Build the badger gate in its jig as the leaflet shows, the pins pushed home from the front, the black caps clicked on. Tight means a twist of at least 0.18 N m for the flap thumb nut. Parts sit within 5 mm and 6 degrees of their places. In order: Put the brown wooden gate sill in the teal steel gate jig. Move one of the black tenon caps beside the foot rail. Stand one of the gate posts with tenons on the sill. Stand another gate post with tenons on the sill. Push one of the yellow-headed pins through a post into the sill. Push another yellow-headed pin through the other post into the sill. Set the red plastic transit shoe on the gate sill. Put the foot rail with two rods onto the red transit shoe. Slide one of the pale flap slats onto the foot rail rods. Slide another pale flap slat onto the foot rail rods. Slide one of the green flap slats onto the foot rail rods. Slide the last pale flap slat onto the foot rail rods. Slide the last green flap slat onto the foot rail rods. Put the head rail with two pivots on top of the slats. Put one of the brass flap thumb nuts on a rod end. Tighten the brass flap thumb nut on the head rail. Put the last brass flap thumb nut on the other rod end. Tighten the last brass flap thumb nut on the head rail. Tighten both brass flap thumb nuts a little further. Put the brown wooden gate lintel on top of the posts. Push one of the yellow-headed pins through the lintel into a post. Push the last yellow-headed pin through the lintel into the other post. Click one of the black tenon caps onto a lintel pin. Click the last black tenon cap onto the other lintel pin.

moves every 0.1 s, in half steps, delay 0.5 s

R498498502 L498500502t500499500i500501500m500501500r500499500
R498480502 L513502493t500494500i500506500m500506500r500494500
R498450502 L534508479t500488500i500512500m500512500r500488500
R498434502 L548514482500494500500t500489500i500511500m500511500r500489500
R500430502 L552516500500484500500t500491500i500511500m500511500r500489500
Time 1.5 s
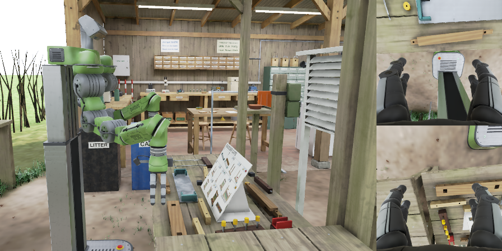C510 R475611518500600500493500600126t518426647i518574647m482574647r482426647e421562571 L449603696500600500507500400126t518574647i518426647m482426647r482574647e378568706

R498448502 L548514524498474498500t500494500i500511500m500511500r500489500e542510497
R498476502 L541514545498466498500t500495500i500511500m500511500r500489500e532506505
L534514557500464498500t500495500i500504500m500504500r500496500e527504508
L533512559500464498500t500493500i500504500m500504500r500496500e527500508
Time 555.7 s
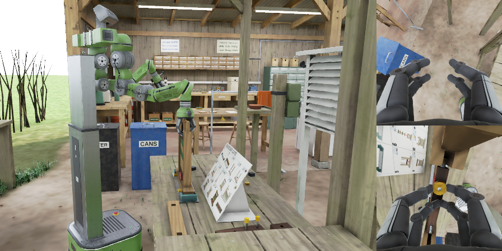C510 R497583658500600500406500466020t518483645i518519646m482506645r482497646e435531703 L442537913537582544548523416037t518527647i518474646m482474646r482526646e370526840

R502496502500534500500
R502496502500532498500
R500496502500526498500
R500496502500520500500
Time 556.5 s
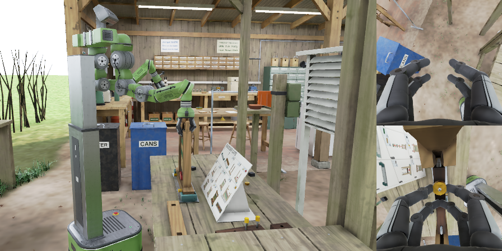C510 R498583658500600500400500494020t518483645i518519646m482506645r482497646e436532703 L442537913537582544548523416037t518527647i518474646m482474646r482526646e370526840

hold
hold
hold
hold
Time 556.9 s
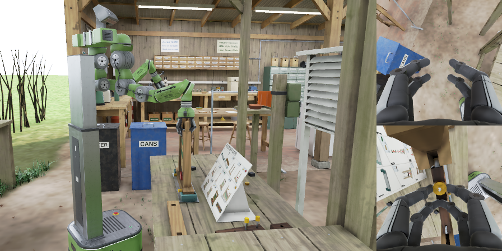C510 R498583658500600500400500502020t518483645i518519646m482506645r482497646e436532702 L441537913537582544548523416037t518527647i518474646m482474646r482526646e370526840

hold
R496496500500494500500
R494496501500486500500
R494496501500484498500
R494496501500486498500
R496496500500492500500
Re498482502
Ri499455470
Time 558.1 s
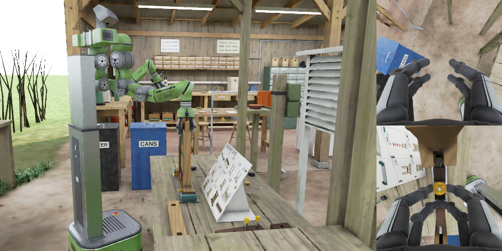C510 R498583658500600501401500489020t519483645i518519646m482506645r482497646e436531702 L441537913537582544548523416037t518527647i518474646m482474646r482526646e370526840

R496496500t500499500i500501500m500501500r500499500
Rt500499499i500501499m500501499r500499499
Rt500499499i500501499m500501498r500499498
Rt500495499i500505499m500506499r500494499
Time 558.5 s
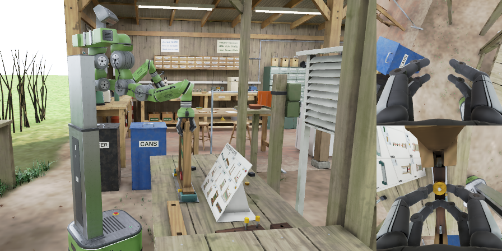C510 R498583658500600501401500489020t519483646i518519646m482506646r482496646e436530703 L441537913537582544548523416040t518528646i518472646m482472646r482528647e370526840

Rt500491500i500509500m500515500r500485500
Rt500493501i500507501m500515501r500483501
Rt500498501i500503501r500487501
R496496500t500502501i500498501 L492498501
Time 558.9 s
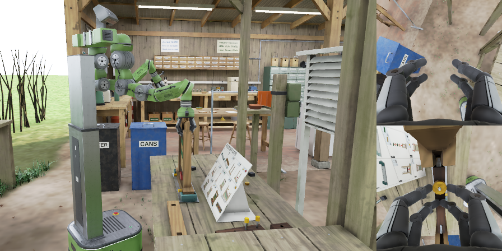C510 R498583658500600500401500490026t519480646i518522646m482508646r482494647e436530703 L441537913537582544548523416050t518533647i518467646m482467646r482533646e370526840

R498484500i500496500r500497500 L474498505
R498468500i500496500 L453498509
R496444500 L429500515
R492426497 L412500519
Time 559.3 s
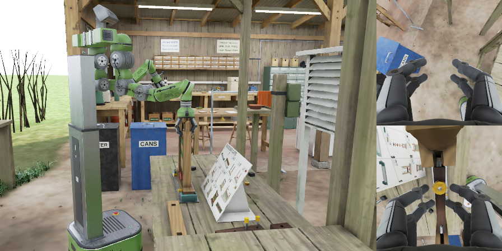C510 R498583658500600500401500490041t519472646i518529646m482522646r482480647e436530703 L441537913537582544548523416050t518533647i518467646m482467646r482533646e370526840

R476422484 L404500520
R459428470 L408500520
R445436457502500500500 L423498516
R443442454 L443498512
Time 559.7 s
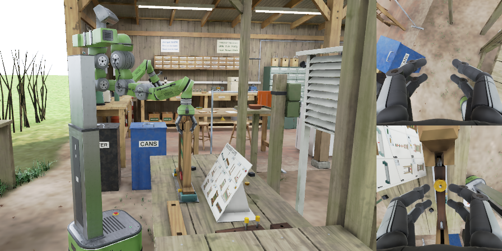C510 R498578658500600500401500490035t519475647i518526647m482524646r482475647e436529702 L435537914537582544548523416050t518533647i518467646m482467646r482533646e367527840

R452454461 L469498507
R463464472
R478480484
hold
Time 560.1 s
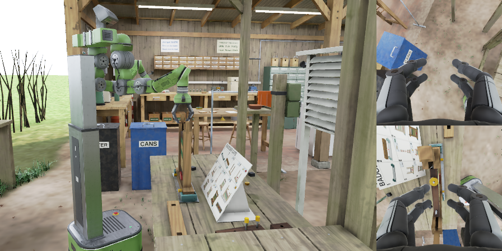C510 R492562654501600500401501490034t519475647i518525647m482524646r482475647e434520701 L416537919537582544548523416050t518533647i518467646m482467646r482533646e357529839

L498500500
hold
hold
hold
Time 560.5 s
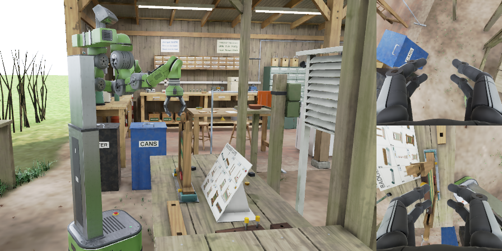C510 R483553646501600501401501490034t519475647i518525647m482524646r482475647e430513698 L410537920537582544548523416050t518533647i518467646m482467646r482533646e354530839

hold
R496500500
hold
hold
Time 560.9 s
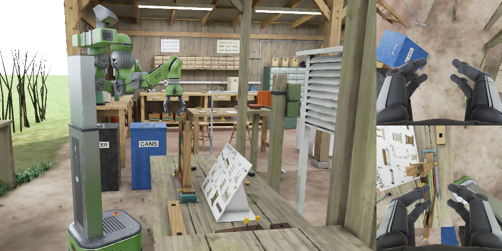C510 R483553646500600501401500490034t519475647i518525647m482524646r482475647e430512697 L410537920537582544548523416050t518533647i518467646m482467646r482533646e354530839

hold
B500499497
B499495488
R498498498 B498489475
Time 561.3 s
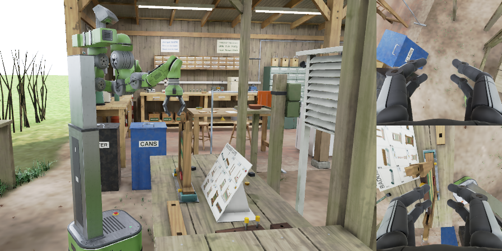C510 R482553646500600501401500490034t519475647i518525647m482524646r482475647e430512697 L410537920537582544548523416050t518533647i518467646m482467646r482533646e354530839

B497483461
B496478450
B494474440
B493471433
B493470429
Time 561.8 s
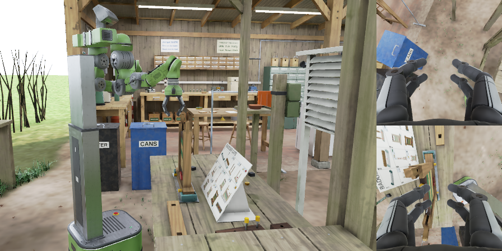C510 R481553644500600501400500491034t519475647i518525647m482524646r482475647e429513695 L413537919538582543547523415050t518533647i518467646m482467646r482533646e356530838

B493469427
B493469427
B493471429
B494473435
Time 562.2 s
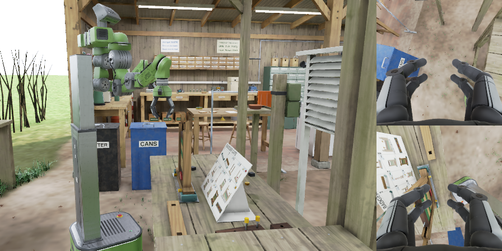C510 R467553618500600501400500506034t519475647i518525647m482524646r482475647e424512676 L440537900544582537534523409050t518533647i518467646m482467646r482533646e371530828

B495476443
B496480452
B497485464
B498490477
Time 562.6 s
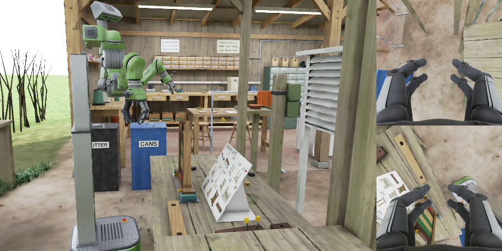C510 R439553582501600501404500528034t519475647i518525647m482524646r482475647e409512649 L474537863551582527513524404050t518533647i518467646m482467646r482533646e392530809

B500496490
B502500493
B506503486
B511505473
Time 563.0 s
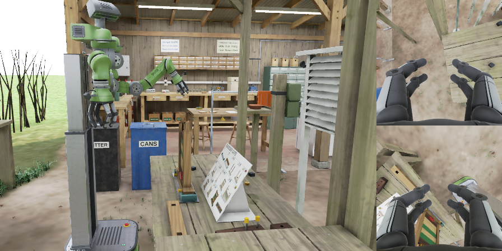C510 R411553558501600501410500544034t519475647i518525647m482524646r482475647e394512631 L496537829555582518496524403050t518533647i518467646m482467646r482533646e405530791

B516507461
B519508452
B523509443
B526509436
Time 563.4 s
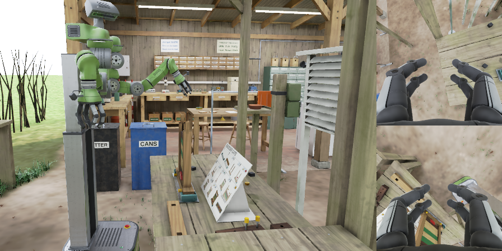C510 R402553554501600501413501548034t519475647i518525647m482524646r482475647e389512627 L500537820556582515491524403050t518533647i518467646m482467646r482533646e408530786

B528510430
B530511426
B531512423
B531512423
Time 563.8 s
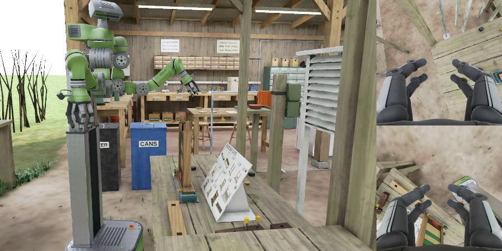C510 R390553554501600501418500558034t519475647i518525647m482524646r482475647e385512627 L517537807557582509481523405050t518533647i518467646m482467646r482533646e421530783

B530512425
B529511428
B527510432
B525509439
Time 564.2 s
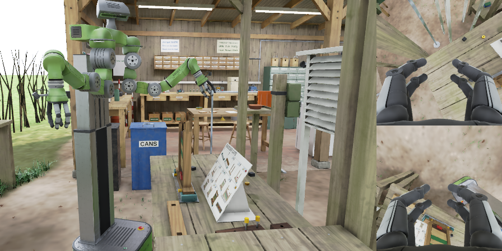C510 R366553555501600500432500574034t519475647i518525647m482524646r482475647e377512628 L544537777557582497461523411050t518533647i518467646m482467646r482533646e445530773

B521508447
B517507457
B513506468
R497498506 B508504479
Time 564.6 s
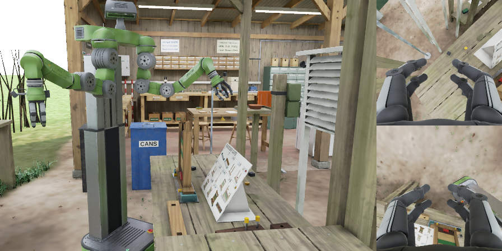C510 R342553563501600500451500587034t519475647i518525647m482524646r482475647e368512632 L565537738555582484442523422050t518533647i518467646m482467646r482533646e468530757

B503501490
hold
hold
hold
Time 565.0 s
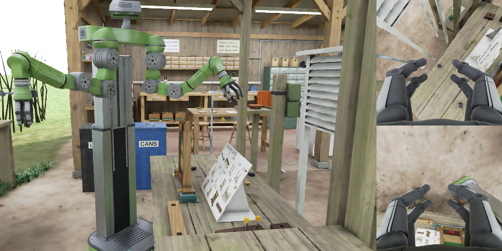C510 R325553572501600500466500594034t519475647i518525647m482524646r482475647e362512635 L574537707551582475430523433050t518533647i518467646m482467646r482533646e481530743

hold
hold
hold
hold
